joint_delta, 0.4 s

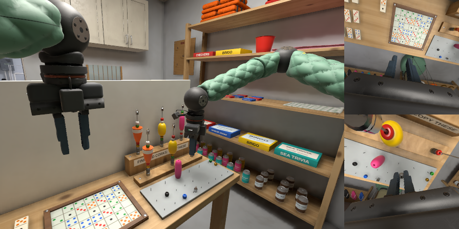R joints 114 27 -114 117 104 -70 50, 635 13 103, 0 0 -100, 54 -84 0, 12. L joints -45 105 62 125 108 -97 51, 568 411 257, 0 0 -100, 5 -100 0, 24. Torso joints 539. Camera 215 438 401, 77 -58 -25, -60 -80 3

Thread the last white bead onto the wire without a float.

R559530518464576448599488 L499500499500499501500500 T501
